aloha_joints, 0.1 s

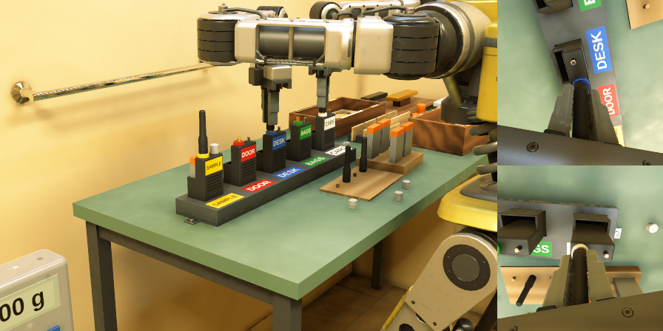R joints 92 35 -91 100 -88 90 -136, 446 -124 956, 0 0 -100, 36 -93 0, 17. L joints 91 32 -89 102 -89 91 137, 430 97 956, 0 0 -100, -92 40 0, 16. Torso joints 402. Base. Camera -425 1123 1276, 63 -71 -31, -75 -67 0
[1.589, 0.551, -1.562, 1.774, -1.549, 1.587, 2.383, 0.15, 1.613, 0.607, -1.594, 1.738, -1.535, 1.567, -2.374, 0.15, 0.402, 0.000, 0.000, 0.000]

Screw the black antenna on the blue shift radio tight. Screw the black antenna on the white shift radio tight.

[1.599, 0.550, -1.568, 1.775, -1.543, 1.585, 1.872, 0.00, 1.649, 0.607, -1.635, 1.740, -1.509, 1.541, -1.862, 0.00, 0.400, 0.000, 0.000, 0.000]
